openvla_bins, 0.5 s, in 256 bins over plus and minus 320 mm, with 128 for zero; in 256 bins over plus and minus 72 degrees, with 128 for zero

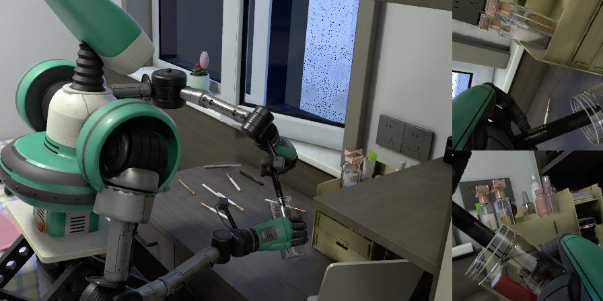R 169 195 1396, 51 10 86, 83 -34 -45, 28, tips 16 20 123, 21 67 124, 5 59 124, -12 64 121, -27 78 109. L 125 62 1411, -24 65 72, -90 13 -41, 6, tips 17 -28 107, 19 -55 109, 7 -44 65, -10 -43 57, -22 -41 52. Base. Camera 781, 3 -93 -37

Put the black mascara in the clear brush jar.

128 128 128 128 128 128 34 128 128 128 128 128 128 128 128 128 128 128 128 128 128 128 133 146 125 128 128 128 0 128 128 128 128 128 128 128 128 127 128 128 128 128 128 128 128 128 128
